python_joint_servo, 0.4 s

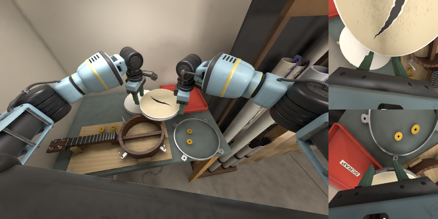R joints 109 10 -91 73 -92 88 -19, 550 -25 90, 0 -1 -100, -99 15 0, 53. L joints 96 29 -69 78 74 -100 127, 581 199 91, 0 1 -100, -99 14 0, 52. Torso joints 451. Base. Camera 165 11 501, 65 9 -75, 14 -99 0
right.servo_j([1.898, 0.179, -1.589, 1.272, -1.611, 1.544, -0.325])
right.gripper.move(0.053)
left.servo_j([1.676, 0.511, -1.213, 1.361, 1.284, -1.748, 2.218])
left.gripper.move(0.052)
torso.move(0.451)
base.move(0.000, 0.000, 0.000)

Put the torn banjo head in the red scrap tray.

right.servo_j([1.898, 0.177, -1.584, 1.273, -1.611, 1.535, -0.319])
left.servo_j([1.674, 0.508, -1.209, 1.366, 1.294, -1.745, 2.210])
base.move(0.007, 0.012, -0.034)
